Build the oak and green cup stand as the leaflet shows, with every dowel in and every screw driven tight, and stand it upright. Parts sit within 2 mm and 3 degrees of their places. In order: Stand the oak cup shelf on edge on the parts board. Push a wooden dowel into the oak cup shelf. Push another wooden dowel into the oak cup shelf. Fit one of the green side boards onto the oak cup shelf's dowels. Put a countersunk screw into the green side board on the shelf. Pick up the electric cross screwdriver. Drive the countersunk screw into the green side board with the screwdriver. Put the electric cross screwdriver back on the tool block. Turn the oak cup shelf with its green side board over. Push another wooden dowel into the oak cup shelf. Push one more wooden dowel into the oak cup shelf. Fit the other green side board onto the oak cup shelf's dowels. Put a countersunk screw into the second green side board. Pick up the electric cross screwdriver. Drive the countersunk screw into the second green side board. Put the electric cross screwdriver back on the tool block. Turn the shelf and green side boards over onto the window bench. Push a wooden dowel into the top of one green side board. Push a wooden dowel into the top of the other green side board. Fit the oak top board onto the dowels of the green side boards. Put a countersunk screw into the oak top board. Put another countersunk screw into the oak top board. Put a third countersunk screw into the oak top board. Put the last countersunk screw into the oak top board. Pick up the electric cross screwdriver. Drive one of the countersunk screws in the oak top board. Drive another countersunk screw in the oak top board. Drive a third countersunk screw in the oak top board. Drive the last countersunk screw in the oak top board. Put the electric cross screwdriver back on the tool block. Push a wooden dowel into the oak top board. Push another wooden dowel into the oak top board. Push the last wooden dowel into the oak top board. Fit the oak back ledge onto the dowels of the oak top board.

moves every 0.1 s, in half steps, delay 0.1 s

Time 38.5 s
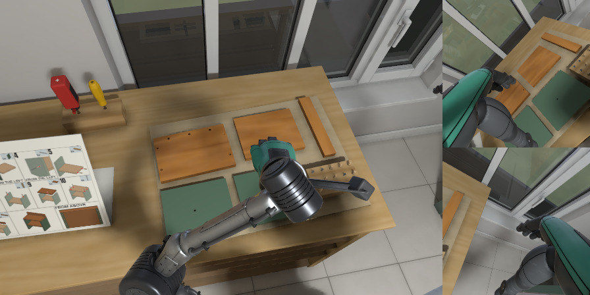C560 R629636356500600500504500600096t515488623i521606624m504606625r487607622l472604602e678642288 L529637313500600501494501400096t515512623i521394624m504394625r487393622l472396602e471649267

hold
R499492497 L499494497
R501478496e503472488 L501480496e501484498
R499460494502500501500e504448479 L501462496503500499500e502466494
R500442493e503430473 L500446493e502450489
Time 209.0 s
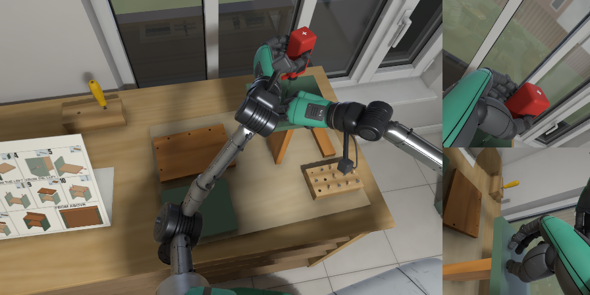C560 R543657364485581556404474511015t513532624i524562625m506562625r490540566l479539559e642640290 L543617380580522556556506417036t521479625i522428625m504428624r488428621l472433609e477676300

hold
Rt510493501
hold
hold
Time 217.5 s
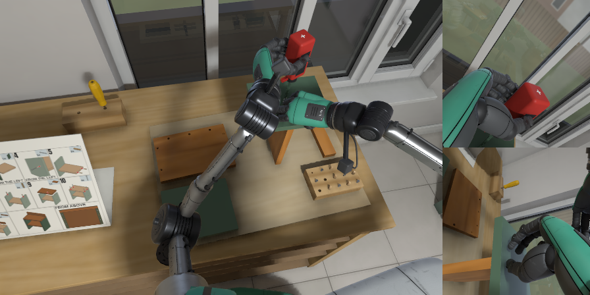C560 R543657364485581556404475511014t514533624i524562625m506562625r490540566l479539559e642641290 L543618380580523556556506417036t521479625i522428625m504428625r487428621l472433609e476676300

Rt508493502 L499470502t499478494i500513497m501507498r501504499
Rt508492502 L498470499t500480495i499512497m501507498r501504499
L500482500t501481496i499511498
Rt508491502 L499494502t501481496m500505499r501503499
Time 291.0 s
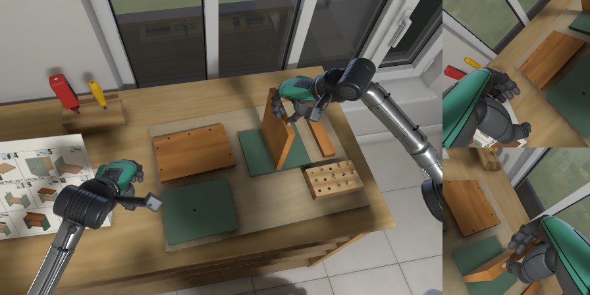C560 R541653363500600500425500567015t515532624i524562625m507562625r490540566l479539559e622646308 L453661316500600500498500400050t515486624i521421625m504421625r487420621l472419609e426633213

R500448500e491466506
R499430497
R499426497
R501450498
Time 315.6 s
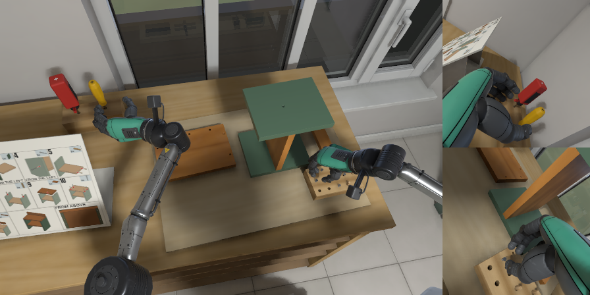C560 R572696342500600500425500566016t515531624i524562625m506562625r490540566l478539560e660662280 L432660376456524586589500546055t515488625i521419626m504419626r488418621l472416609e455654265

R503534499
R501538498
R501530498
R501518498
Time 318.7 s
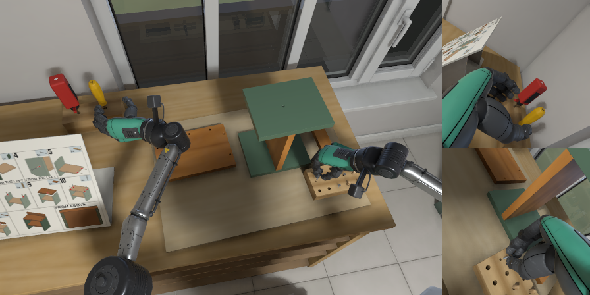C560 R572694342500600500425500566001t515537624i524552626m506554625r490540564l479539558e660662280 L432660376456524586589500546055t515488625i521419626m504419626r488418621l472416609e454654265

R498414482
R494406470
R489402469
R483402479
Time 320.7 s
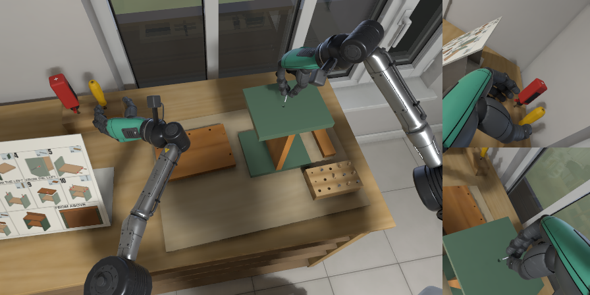C560 R541642373501600499425501566001t515537624i524552626m506554625r490540564l479539558e613638310 L432660376456524586589500546055t515488625i521419626m504419626r488418621l472416609e454654265

hold
hold
R500502500
R500504500
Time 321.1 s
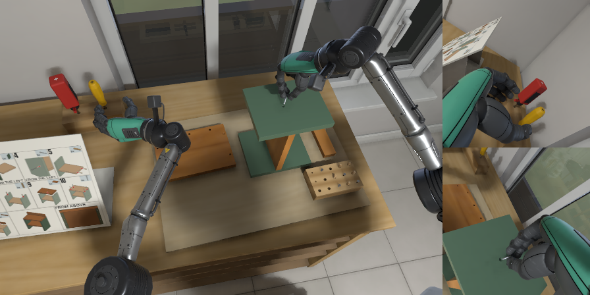C560 R541644373500600500425500566001t515537624i524552626m506554625r490540564l479539558e614639310 L432660376456524586589500546055t515488625i521419626m504419626r488418621l472416609e454654265

R500504500
R498506499
R498506499
R498508499
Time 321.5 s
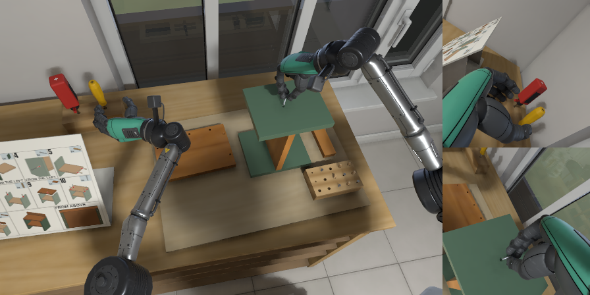C560 R541645373500600500425500566001t515537624i524552626m506554625r490540564l479539558e614639310 L432660376456524586589500546055t515488625i521419626m504419626r488418621l472416609e454654265

R500508500
R501510498
hold
hold
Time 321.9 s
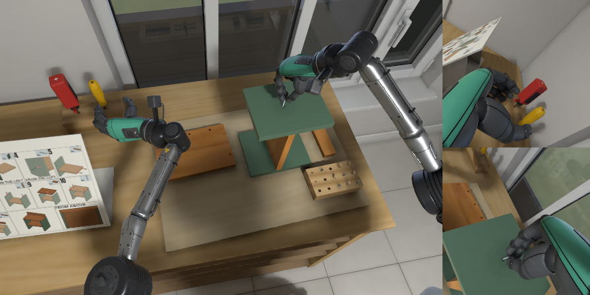C560 R541646373500600500425500566001t515537624i524552626m506554625r490540564l479539558e614641310 L432660376456524586589500546055t515488625i521419626m504419626r488418621l472416609e454654265

hold
hold
hold
hold
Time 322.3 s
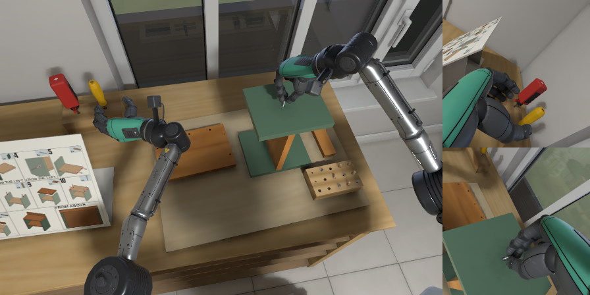C560 R541647373500600500425500566001t515537624i524552626m506554625r490540564l479539558e614641310 L432660376456524586589500546055t515488625i521419626m504419626r488418621l472416609e454654265

hold
hold
R501504498
R501510498t501501500
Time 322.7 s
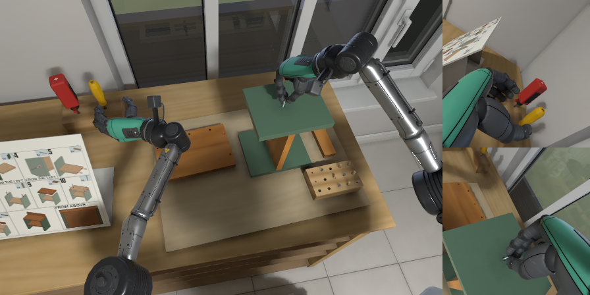C560 R541647373500600500425500566001t515537624i524552626m506554625r490540564l479539558e614641310 L432660376456524586589500546055t515488625i521419626m504419626r488418621l472416609e454654265

R501516498
R501516498
Rt500501500
Rt499500500i500501500m500501500
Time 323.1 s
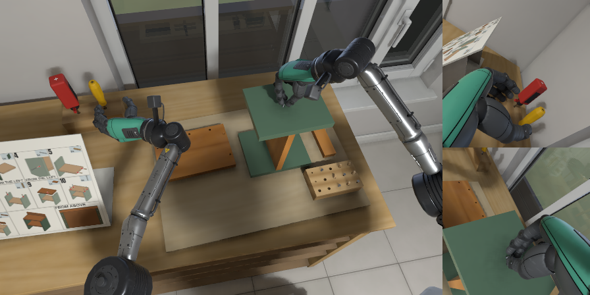C560 R541650373500600500425500566001t516537624i524552626m506554625r490540564l479539558e615643309 L432660376456524586589500546055t515488625i521419626m504419626r488418621l472416609e454654265

Rt499498500i500502500m500502500
Rt500497500i500503500m500503500
Rt500497500i500503500m500503500
Rt500494500i500507500m500506500
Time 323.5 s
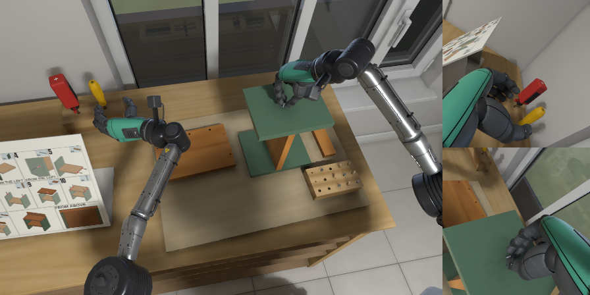C560 R541650373500600500425500566005t515535625i524555625m506556625r490540564l479539558e615643309 L432660376456524586589500546055t515488625i521419626m504419626r488418621l472416609e454654265

Rt500497500i500507500m500506500r500500501l500500501
R498500499
hold
R500496500r500500501
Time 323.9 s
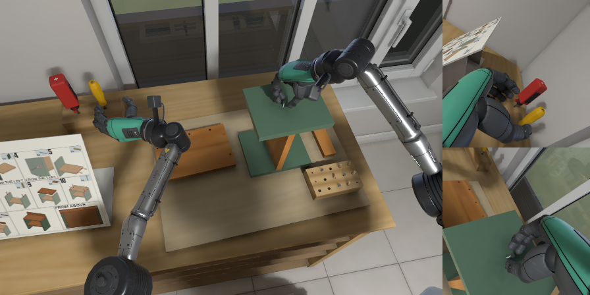C560 R541650373500600500425500566015t515531625i524562625m506562625r490540565l479539559e615643309 L432660376456524586589500546055t515488625i521419626m504419626r488418621l472416609e454654265

R500480500
R500462500
R501444498
R501436498
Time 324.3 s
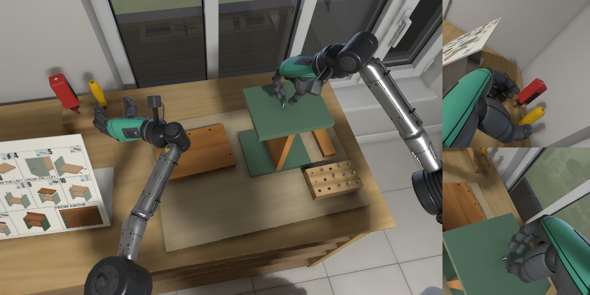C560 R541645373500600500425500566016t515531625i524562626m506562625r490540566l479539559e614641310 L432660376456524586589500546055t515488625i521419626m504419626r488418621l472416609e454654265

R499454497
hold
R500498500
hold
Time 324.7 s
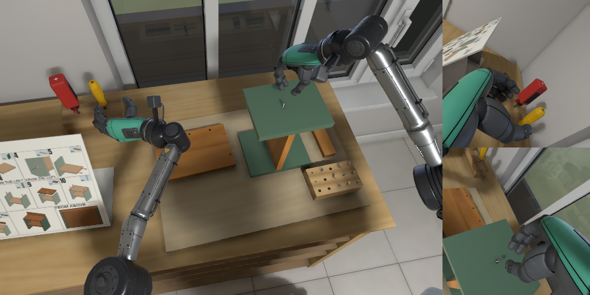C560 R541637372500600500425500566016t515531625i524562626m506562625r490540566l479539559e612635310 L432660376456524586589500546055t515488625i521419626m504419626r488418621l472416609e454654265

hold
L498498496500498500500 B500500499
L494498491 B501501497
L490500486500498500500 B502502494
L484500480500496500500 B503502491
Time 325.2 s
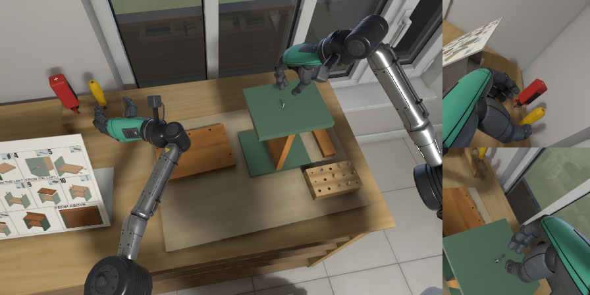C560 R541637373500600500425500567016t515531625i524562626m506562625r490540566l479539559e612635310 L432660376455524586589500546055t515488625i521419626m504419626r488418621l472416609e454654265

L480500475500494500500 B503502489
L478498471500494500500 B503503487
L477498466500494500500 B504504485
L471498460500492500500 B505504483
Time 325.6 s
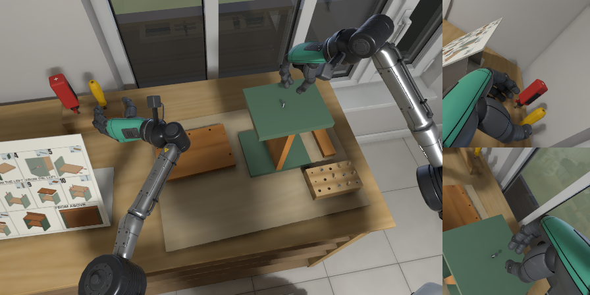C560 R545638374500600500427500569016t515531625i524562626m506562625r490540566l479539559e613635309 L431660375455524586589500546055t515488625i521419626m504419626r488418621l472416609e451655266

L467500459500492500500 B506504481
L466502456500492500500 B506505479
L466500454500492500500e467496466 B506505478
L464500450500490500500e467494466 B506505477
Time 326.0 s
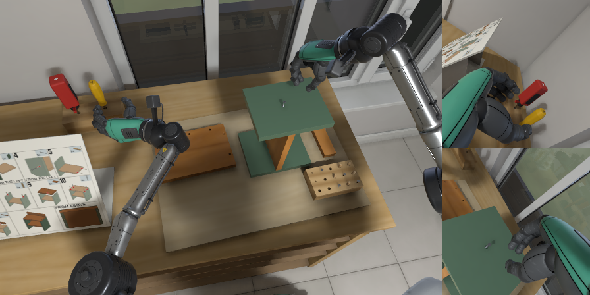C560 R551637376500600500431500573016t515531625i524562626m506562625r490540566l479539559e616635308 L431660375455524586589500546055t515488625i521419626m504419626r488418621l472416609e446656268

L461496446500490500500 B506505476
L461498446500490500500 B507506476
L460500448500488500500 B507506476
L462502449500488500500 B507506475
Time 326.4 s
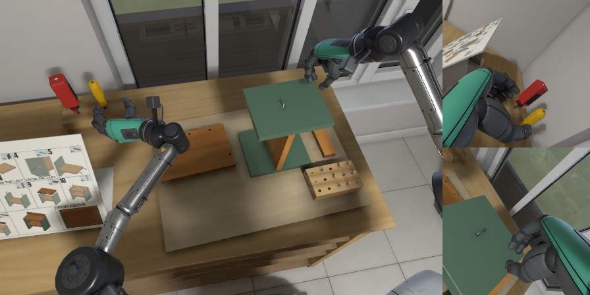C560 R560637378500600500436500577016t515531625i524562626m506562625r490540566l479539559e620635305 L431660375455524586589500546055t515488625i521419626m504419626r488418621l472416609e439655270

L462500449500490500500 B506505475
L463496447500490500500 B507505477
L464498450500490500500 B506505478
L466500454500490500500e473486468 B506505478
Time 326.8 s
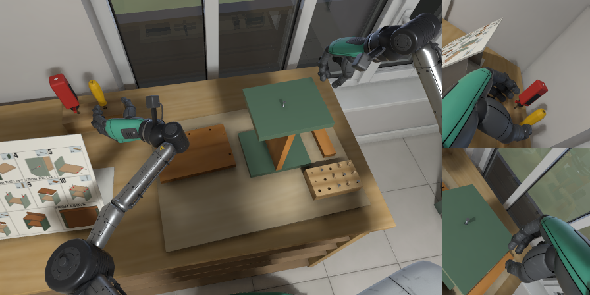C560 R568637380500600500442500582016t515531625i524562626m506562625r490540566l479539559e623635303 L431660375455524586589500547055t515488625i521419626m504419626r488418621l472416609e434655273

Re507494497 L466500456500492500500 B506505479
L470498459500492500500 B506505481
L474500464500492500500 B504504483
L478500469500494500500 B504503485
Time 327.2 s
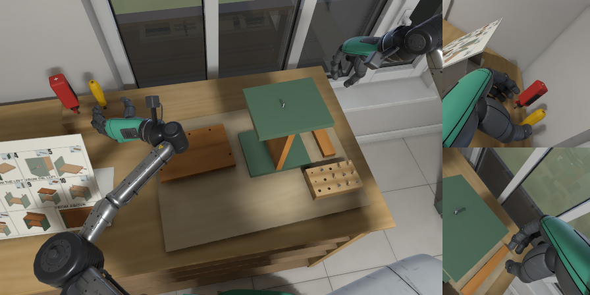C560 R575637381500600500447500585016t515531625i524562626m506562625r490540566l479539559e626635300 L430660375455524586589500547055t515488625i521419626m504419626r488418621l472416609e430652275

L481496471500496500500e488504478 B504503487
L484498477499496502500 B503503490
L487502484499496502500 B502502492
L490498489 B501501494
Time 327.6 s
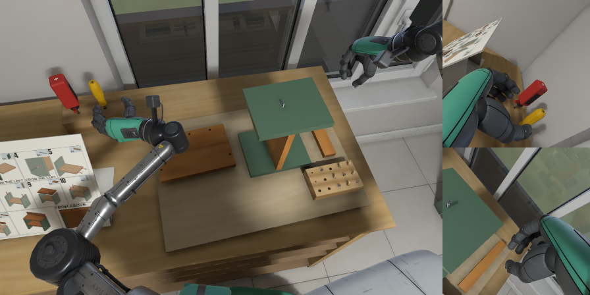C560 R580637381500600500450500587016t515531625i524562626m506562625r490540566l479539559e628634299 L430660375455525586589500546055t515488625i521419626m504419626r488418621l472416609e428652277

L496498492
hold
hold
hold
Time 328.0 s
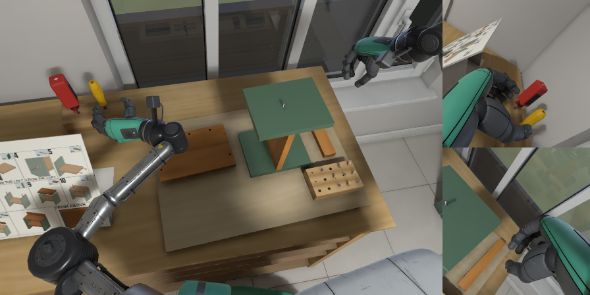C560 R582637381500600500451500587016t515531625i524562626m506562625r490540566l479539559e628635298 L430660375455524586589500546055t515488625i521419626m504419626r488418621l472416609e427652277

hold
Rt500499500i500503500
Rt500490502i500513503m500507502r500499505l501499501
Rt500475502i499526502m499521503r499501525l502497513
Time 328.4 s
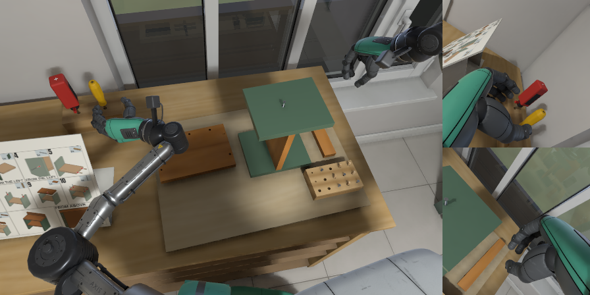C560 R582637381500600500451500587016t515531625i524563625m506562625r490540566l479539559e628635298 L430660375455524586589500546055t515488625i521419626m504419626r488418621l472416609e427652277

Rt500464500i498536499m498530503r497526550l499509538
Rt500467497i497528497m498531500r497554549l493541547
Rt500479496i498518496m498523497r498564528l491565528
Rm499514497l494554505
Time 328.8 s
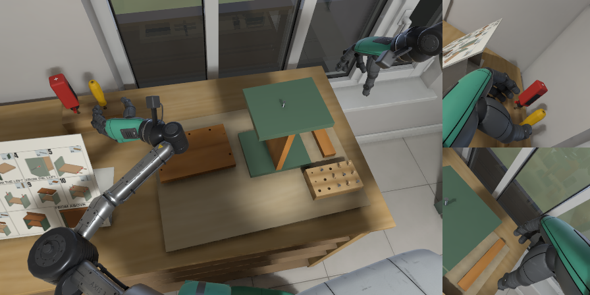C560 R582637381500600500451500587083t515497626i522599626m505592629r488562616l478548598e628635298 L430660375455524586589500546055t515488625i521419626m504419626r488418621l472416609e427652277

Rr501517498l499528494
Rm500503499r500506499l501509496
R497498483508494496500t500505501i500495500m500495499r500495500l501488505 L480504506
R491498456523482491500t500511502i500489501m500489500r500489500l500491505 L444514520e494506487
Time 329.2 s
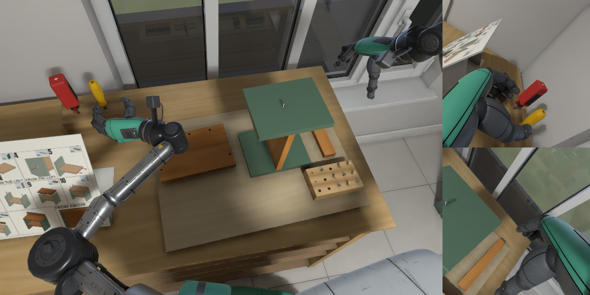C560 R582637381500600500451500587096t515488623i521604625m504606626r488604622l472603603e628635298 L430660375455524586589500546055t515488625i521419626m504419626r488418621l472416609e427652277

R486498434533474486500t500513501i500490500m500488500l500491504 L416520529e494508484
R484500425535470483500t500513500i500494499m500487500r500489500l500493502 L410522532e496508488
R483500427535470483500t500510500i500493499m500488500r500489500l500488501 L407520532
R485502428534470484500t500511500i500489500m500488500r500489500l500489500 L408522535
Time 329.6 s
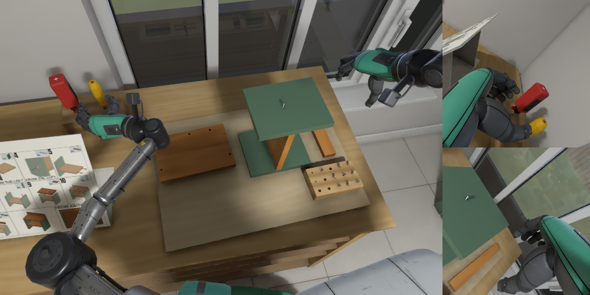C560 R580637370508597522438488577075t515502625i521592626m504592625r488593622l472590609e639641292 L416664380455524586589500546055t515488625i521419626m504419626r488418621l472416609e426653275

R485502428534470484500t500512500i500489500m500488500r500489500 L408522535501500498500
R484504430535470483500i500490500m500495500r500495500l500500499 L409522533
R482512436535470483500t500503500i500496500m500495500r500495500l500501500 L429518525
R478524442534468484500t500502500i500496500m500498500l500499500 L465508510
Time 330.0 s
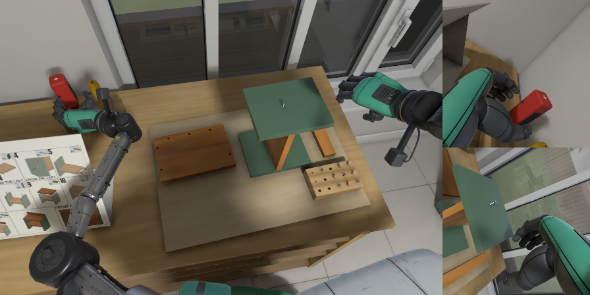C560 R577637356512587548421478558049t515515625i521580626m504578625r488579622l472579609e649647282 L396669388455524586589500546055t515488625i521419626m504419626r488418621l472416609e427654276

R474538452534470484500t500499500i500499500l500499500 L492500502
R469550463535470483500t500501500i500499500
R463564473535470483500t500501500
R456578483534470484500
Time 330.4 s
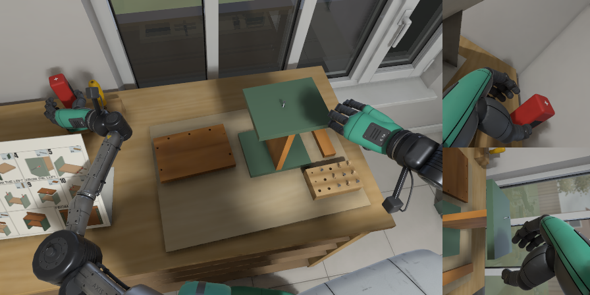C560 R571644347508570571408477533046t515516625i521577626m504577625r488577622l472579609e657654272 L392670389455525586589500546055t515488625i521419626m504419626r488418621l472416609e428655277

R452588490536470485500
R451592491537468484500
R452592493537468484500
R453592495537470484500
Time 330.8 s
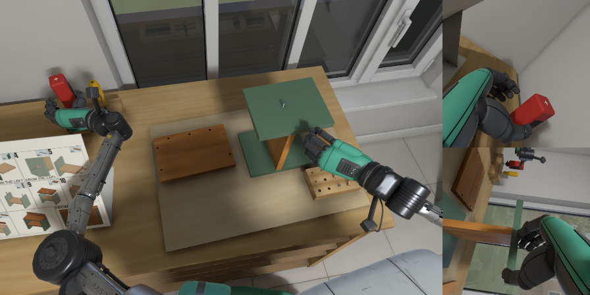C560 R561660344497548588402483507045t515517625i521577626m504576625r488577622l472579609e658663264 L392670389455525586589500546055t515488625i521419626m504419626r488418621l472416609e428655277

R451592494535470483500
R451592494535470483500
R462572496528476487500
R482538498513488494500
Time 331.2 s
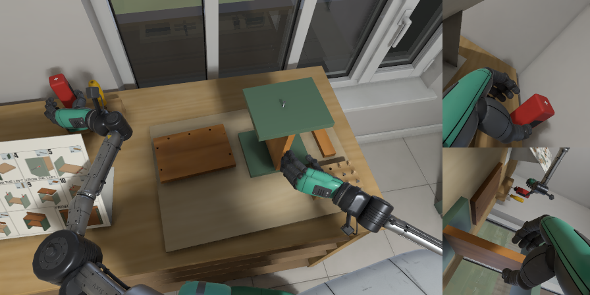C560 R550678344482525595402496482045t515517625i521577626m504576625r488577622l472579609e655672260 L392670389455525586589500546055t515488625i521419626m504419626r488418621l472416609e428655277

hold
hold
R500498500500500500500
hold
hold
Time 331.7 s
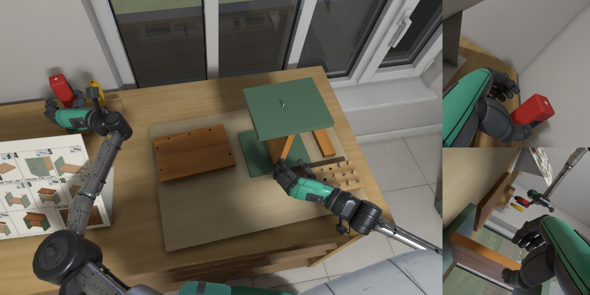C560 R548683343478519596403500477045t515517625i521577626m504576625r488577622l472579609e654673260 L392670389455525586589500546055t515488625i521419626m504419626r488418621l472416609e428655277

L491506518
L480512535
L478516541
L480514537
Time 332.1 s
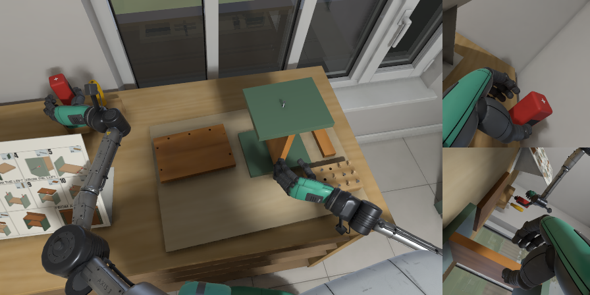C560 R548683343478519596403500477045t515517625i521577626m504576625r488577622l472579609e654673260 L389672394455525586589500546055t515488625i521419626m504419626r488418621l472416609e430656280

L484512532
L487508527
L492504516
hold
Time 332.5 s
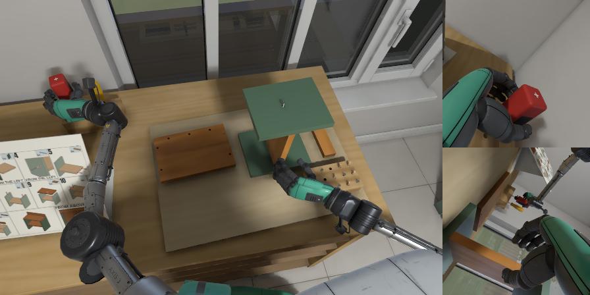C560 R548683344478519596403500477045t515517625i521577626m504576625r488577622l472579609e654673260 L386674401455525586589500546055t515488625i521419626m504419626r488418621l472416609e437658287

hold
Lt500498500i500503500m500503500r500503500l500502500
Lt500496500i500505500m500505500r500505500l500505500
Lt500495500m500505500
Li500505500m500506500r500505500l500505500
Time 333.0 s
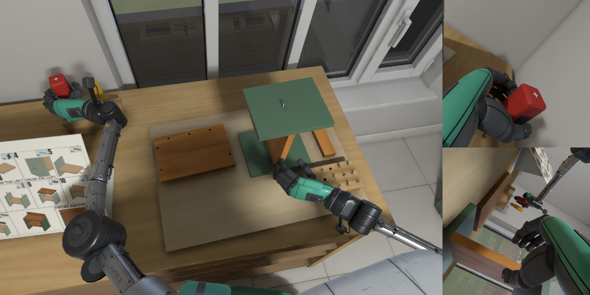C560 R548683344478519596403500477045t515517625i521577626m504576625r488577622l472579609e654673260 L386674401455525586589500546051t515487625i521421626m504421626r488421622l472418609e437658288

Lt500496500i500506500m500505500r500505500l500505500
Lt500495500i500506500m500505500r500505500l500505500
Li500506500m500506500r500505500l500505500
Lt500499500i500501500m500501500r500505500l500505500
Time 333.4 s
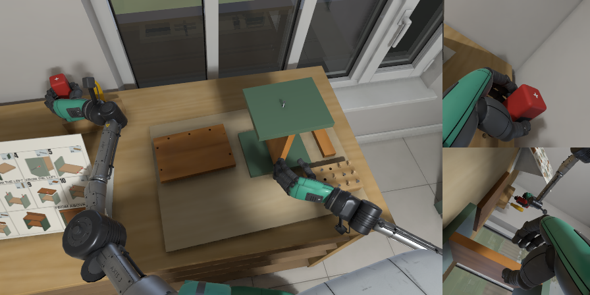C560 R548683344478519596403500477045t515517625i521577626m504576625r488577622l472579609e654673260 L386674401455525586589500546040t515483625i521428626m504427626r488427622l472425609e437658288

Lt500493499i500503499m500501499r500501500l500506500
Lt501486497i500505498m500502498r500501500
L500498500t501482496i500507498m500504498r500502499
L500488500t501484497m500504499
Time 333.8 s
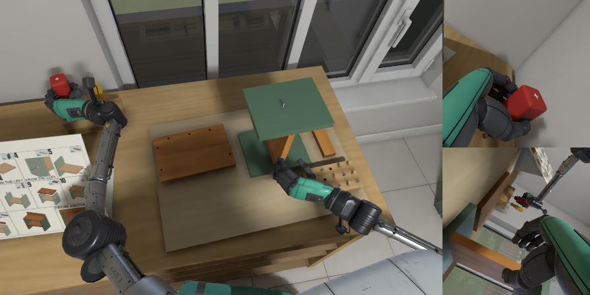C560 R548683344478519596403500477045t515517625i521577626m504576625r488577622l472579609e654673260 L386674401455525586589500546039t515482625i521429625m504428625r488428622l472431609e437658288

L500474500t501484497i500508499m500505499
L500458500503500499500r500502500l501502500
L501448498
L501440498e488476497
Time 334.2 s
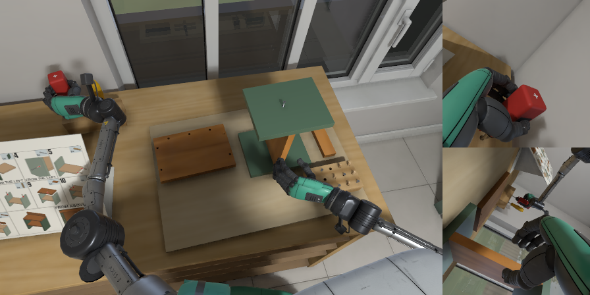C560 R548683344478519596403500477045t515517625i521577626m504576625r488577622l472579609e654673260 L386670401455525586589500546038t515481624i521429625m504429625r488428622l472431609e437656288

L501436498
L501434498
L501440498
L501460498
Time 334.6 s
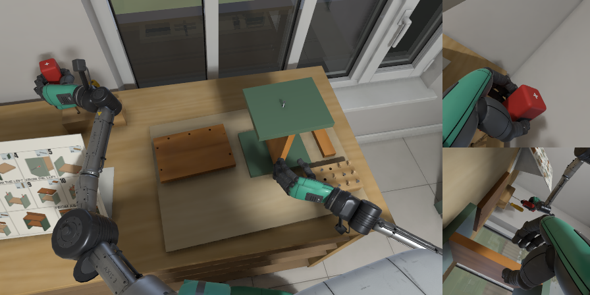C560 R548683344478519596403500477045t515517625i521577626m504576625r488577622l472579609e654674260 L386657401455524586589500546038t515481624i521429626m504429625r488428622l472431610e435652287

hold
hold
hold
L540482490492512509500
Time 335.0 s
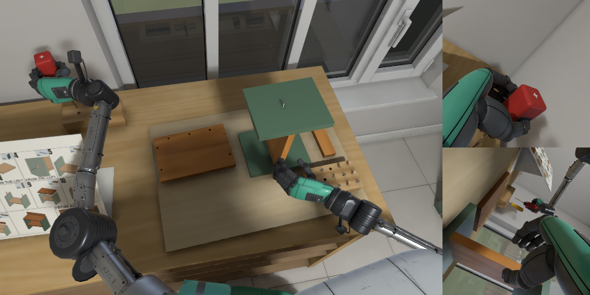C560 R548683344478519596403500477045t515517625i521577626m504576625r488577622l472579609e654674260 L386653401455524586589500546038t515481625i521429626m504429625r488428622l472431610e434651288

L579464482483524515500
L597456475478530519500
L597454475480530520500e469480460
L598458478480530520500e474474466
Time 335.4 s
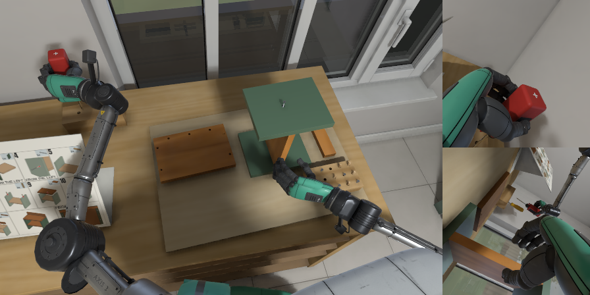C560 R548683344478519596403500477045t515517625i521577626m504576625r488577622l472579609e654673260 L399648398464529589593512534038t515482625i521429626m504429625r488428622l472431610e429650281

L597458480478530519500
L597458480477530521500
L595456479479530522500
L597456480480530520500
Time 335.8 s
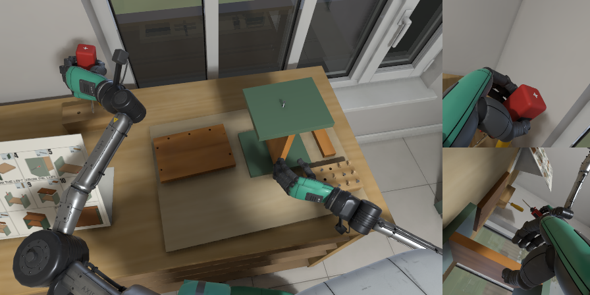C560 R548683344478519596403500477045t515517625i521577626m504576625r488577622l472579609e654673260 L419640394478539590595529511038t515482625i521429626m504429625r488428622l472431610e425645275

L597456480478530519500
L597458480479530517500m500504499r500503499
L597458480481528514500e502484508
L599458481486526510500
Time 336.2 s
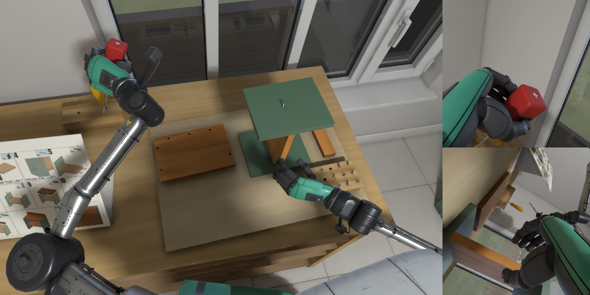C560 R548683344478519596403500477045t515517625i521577626m504576625r488577622l472579609e654673260 L440632390491550586590541486038t516482625i521429626m504429625r487429622l472432610e424643274

L599460481489526505500
L599462484494524498500
L598464485497520493500
L598466485500518486500
